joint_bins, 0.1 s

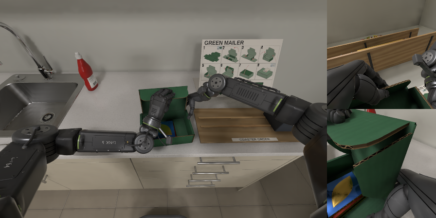R joints 76 40 -88 82 110 -54 10, 534 -90 977, -48 34 -81, 79 57 -23, 63, tips 13 2 104, 17 78 105, 3 76 105, -11 77 103, -23 78 91. L joints 61 32 -99 112 -71 -69 124, 514 -32 1106, 84 -52 -12, -14 -1 -99, 0, tips 12 -32 104, 18 -41 105, 6 -44 105, -11 -46 104, -23 -45 93. Torso joints 781. Base. Head 0 48. Camera 127 0 1450, 67 0 -74, 0 -100 0

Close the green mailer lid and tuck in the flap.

128 128 128 128 128 128 128 149 128 128 128 128 128 128 128 128 128 128 128 128 128 128 128 128 128 128 128 128 128 128 0 128 128 128 128 128 128 128 128 128 128 128 128 128 128 128 128 128 128 128 128 128
